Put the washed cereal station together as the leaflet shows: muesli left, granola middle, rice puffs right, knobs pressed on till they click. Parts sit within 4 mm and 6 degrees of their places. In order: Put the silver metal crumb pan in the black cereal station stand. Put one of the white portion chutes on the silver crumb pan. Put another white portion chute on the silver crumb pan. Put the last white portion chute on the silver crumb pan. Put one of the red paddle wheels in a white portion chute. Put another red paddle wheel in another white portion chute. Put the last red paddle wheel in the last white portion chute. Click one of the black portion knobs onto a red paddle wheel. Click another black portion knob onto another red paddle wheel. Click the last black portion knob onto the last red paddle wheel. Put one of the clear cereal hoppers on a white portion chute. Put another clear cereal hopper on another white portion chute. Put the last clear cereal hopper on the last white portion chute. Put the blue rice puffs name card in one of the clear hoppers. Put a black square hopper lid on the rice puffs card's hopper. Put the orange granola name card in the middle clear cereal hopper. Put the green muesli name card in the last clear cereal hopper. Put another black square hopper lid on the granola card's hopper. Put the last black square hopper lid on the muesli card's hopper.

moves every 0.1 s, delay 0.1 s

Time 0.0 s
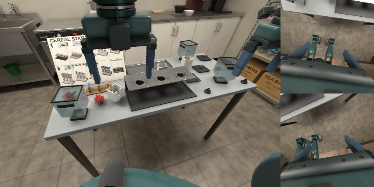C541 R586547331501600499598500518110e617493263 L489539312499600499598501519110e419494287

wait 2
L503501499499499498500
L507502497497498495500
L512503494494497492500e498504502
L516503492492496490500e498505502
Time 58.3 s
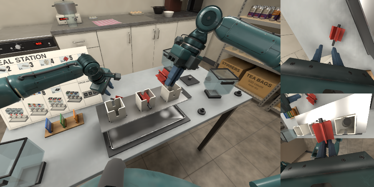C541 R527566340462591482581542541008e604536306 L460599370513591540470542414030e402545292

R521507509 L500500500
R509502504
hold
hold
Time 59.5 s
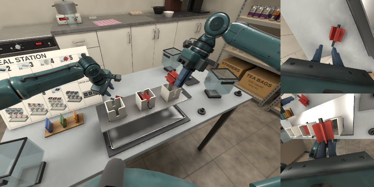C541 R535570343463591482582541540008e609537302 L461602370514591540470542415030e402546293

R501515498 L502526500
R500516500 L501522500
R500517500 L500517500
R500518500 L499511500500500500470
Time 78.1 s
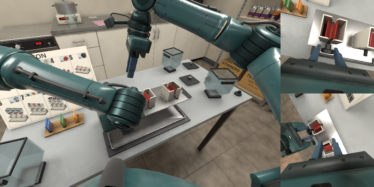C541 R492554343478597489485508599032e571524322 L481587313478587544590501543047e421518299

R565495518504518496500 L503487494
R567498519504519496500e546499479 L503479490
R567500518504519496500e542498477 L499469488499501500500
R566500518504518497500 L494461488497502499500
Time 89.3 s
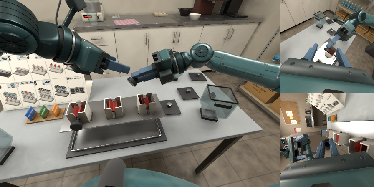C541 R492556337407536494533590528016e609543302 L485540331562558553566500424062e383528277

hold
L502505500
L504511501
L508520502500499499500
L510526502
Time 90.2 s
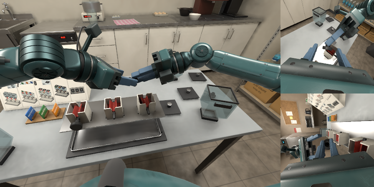C541 R492556337407536494533590528016e609543302 L490554332561558554567499425062e386535280

L510512508
L506507506
L503503503
hold
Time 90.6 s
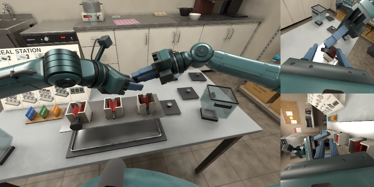C541 R492556337407536494533590528016e609543302 L495560335561558554567499426062e389539284

hold
L500500500500500500460
L500500500500500500460
L500500500500500500460
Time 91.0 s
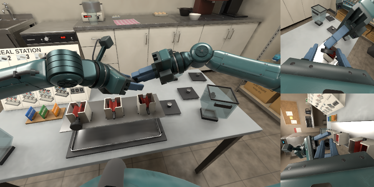C541 R492556337407536494533590528016e609543302 L495560336561558554567499426056e390539284

L500500500500500500460
L500500500500500500462
hold
hold
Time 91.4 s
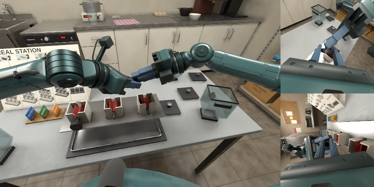C541 R492556336407536494533590528016e609543302 L495560336561558554567499426036e390539284

hold
hold
hold
L499500499
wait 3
R501500501500500500513
R501499501
R501499501
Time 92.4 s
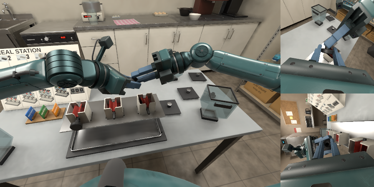C541 R492556337407536494533590528026e609543302 L495560335561558554567499426036e390539284

R501499501
R503499502
R504498504
R507496509502499499500
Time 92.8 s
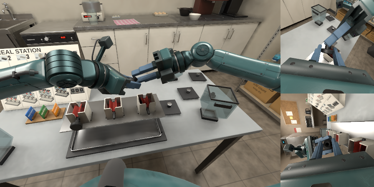C541 R493556337407536494533590528029e609543302 L495560335561558554567499426036e390539284

R508496514504498498470 L499500499500499500500
R504501519509496494500 L497500494497497500500
R497509524514492491500 L493501487494493501500
R487518527520487487500e487499513 L487502476489487503500e498486499
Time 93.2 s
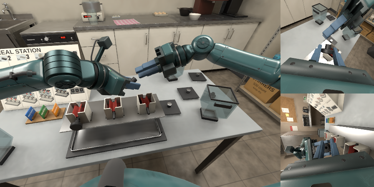C541 R495556344410542494537585538015e607542303 L494560334559559555569497428036e389539284

R480526527524483484500e461493530 L481504465484481505500e499479500
R476529524525479482500e453491531 L477508458482475506500
R474531519525477481500 L475514456482469507500
R475532507523475482500 L477526463483466508500
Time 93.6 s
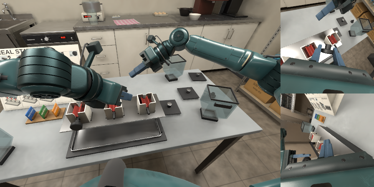C541 R487567355424564489538557573000e592540315 L485562319537575555588490454036e389532284

R475530495521474483500 L481536471486465508500
R475530483519472484500 L486542481491467507500
R475529475518470484500e461491510 L490542488494472507500
R478526474514472485500 L494533494497479505500e527508515
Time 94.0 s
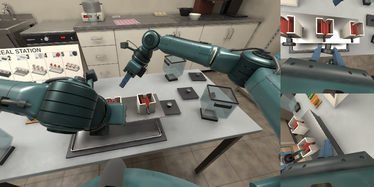C541 R477579351448584485513525596000e574538322 L478577308502586551600496501036e400530292

R481522477510475488500 L496521496499486503500e517500509
R487515483506482492500 L498509498e509496503
R491510489504489495500 L500503499499498501500
R496505495502495497500 L500500500499500500500
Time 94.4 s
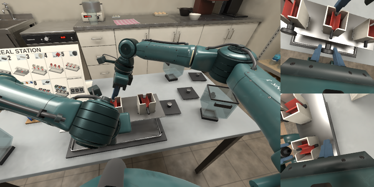C541 R470587343467593483484512598000e559535325 L476585307490587549598501519036e408531296

hold
L500500500
hold
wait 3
R501499497 L501502502501500500500
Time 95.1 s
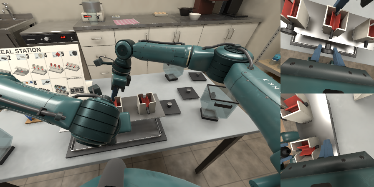C541 R469588342469594483482511598000e557535325 L476585307490587548598501519036e408531296

R502499494 L501505506
R503498493501499500500 L501507509501500500500
R503498493 L500506510501500500500
L500504509
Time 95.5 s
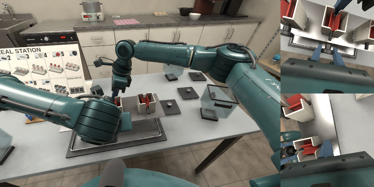C541 R470587340469594484481511598000e558535325 L477587309490586549598501519036e408532296

L499501507
L499500507
L499500508
L499500507
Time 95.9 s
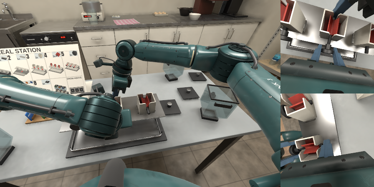C541 R471587339469594484481510598000e559535325 L476587313490586550598501519036e407533296

L499500506
hold
hold
hold
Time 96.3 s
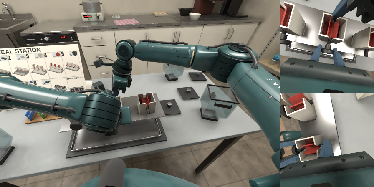C541 R471587339469594484481511598000e559535325 L476587315490586550598501519036e407533296

hold
hold
R499500499
hold
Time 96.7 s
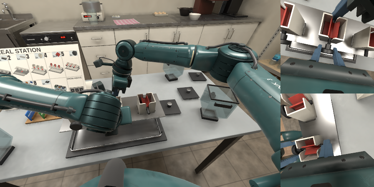C541 R471587339469594484481511598000e559535325 L476587314490586550598501519036e407533296

hold
hold
R500500499 L499500502
R501500498 L499500504
R501500497 L498501507
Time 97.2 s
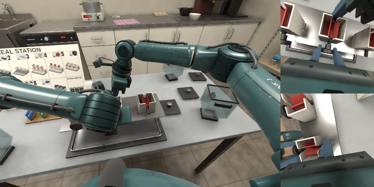C541 R470587339469594484481511598000e559535325 L476587315490586550598501519036e407533296

R501500496 L498502509
R500500495500500500500 L497502512
R501500494 L496503516
R501500493 L496504517
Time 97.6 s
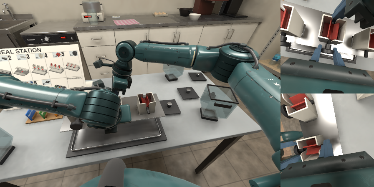C541 R471587339469594486482509598000e560535325 L476587316491587549598501518036e406533296

R501500492 L496504519
R501500491
hold
R500500494 L496503516
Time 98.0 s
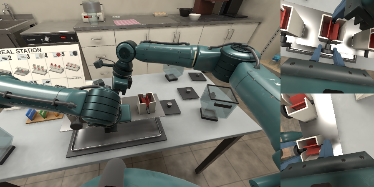C541 R471587339468594487483507598000e561535325 L476587316491587548599501517036e406533296

R500500498 L497503512
R499500501 L499502506
R499500503 L500501499e502497501
R499500503e498497500 L501501495
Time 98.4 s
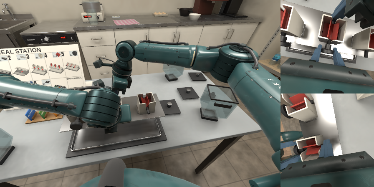C541 R470587339469594485481510598000e560535325 L476587316490587549598501518036e406533295

L501500493
L501500494
hold
hold
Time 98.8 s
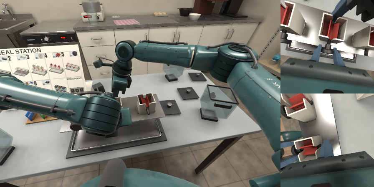C541 R470587339469594484481510598000e559535325 L476588314490586550598500519036e407532296

hold
hold
R500500500 L500500497
L501500496
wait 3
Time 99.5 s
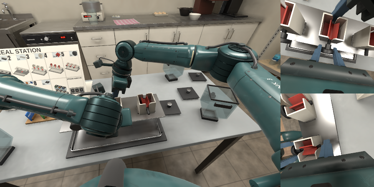C541 R470587339469594484481510598000e559535324 L476588314490585551598500519036e407532296

hold
R500494500 L500499497
R500488500 L500499498
R500478501 L500499500
R502470503 L500500502
R510463506500501500500 L499500503
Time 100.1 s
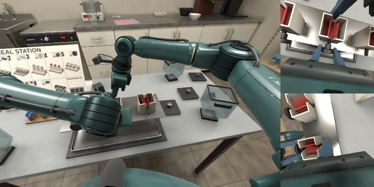C541 R470583339469594484481510598000e559533324 L476588314490586550598501518036e407532296

R520463508501503500500 L499500503500500500514
R534470512501504499500e528482494 L500499501
R547480515501505499500
R558488519501506499500 L501498499
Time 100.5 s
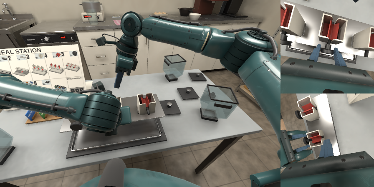C541 R478568343469594486485509598000e565526323 L476588315490586550598501519047e407532296

R564495520501507499500 L501498499
R567499521502507499500e549502482 L500497498
R568500520502507499500e547502479 L500494496
R567500520502506499500e540502479 L500485492
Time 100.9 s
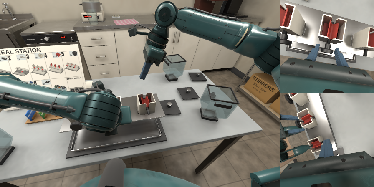C541 R504565351469595491495507600000e585525317 L476587314490586550598501518050e407532295

R566501521501506499500 L500477489
R567503521501507500500 L496466487498500500500
R566507520502507500500 L490456487496500499500e488465487
R562515519502507499500 L483449488494500499500e479460479
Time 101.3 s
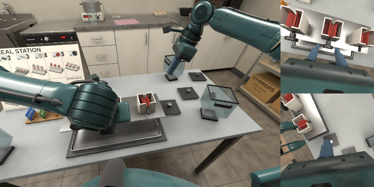C541 R533565360468595496504505600000e601527308 L475577310490587549598501518050e406527295

R560522519502507499500 L476444490492499499500e473465473
R558529519502507500500 L469449491491499498500e467470465
R559533519502507500500 L462455490491500498500e463479460
R559535519502507500500 L453468488491500498500e459496458
